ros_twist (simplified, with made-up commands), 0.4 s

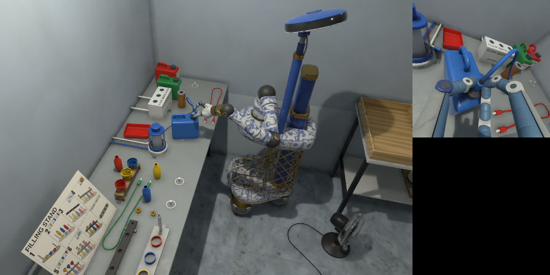R 476 234 191, 84 -30 -45, -36 -93 -3, 9, tips 0 -16 145, 10 7 142, 1 10 141. Base. Camera 113 1748 1415, 13 -72 -68, -98 -21 3

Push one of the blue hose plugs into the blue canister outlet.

twist: {linear: {x: -0.002, y: 0.001, z: 0.033}, angular: {x: -0.08, y: 0.01, z: 0.00}}
gripper: {position: 0.043}
thumb: {thumb_x: 0.000, thumb_y: 0.000, thumb_z: 0.000}
index: {index_x: 0.000, index_y: 0.000, index_z: 0.000}
middle: {middle_x: 0.000, middle_y: 0.001, middle_z: 0.004}
cmd_vel: {linear: {x: 0.000, y: 0.000}, angular: {z: 0.000}}
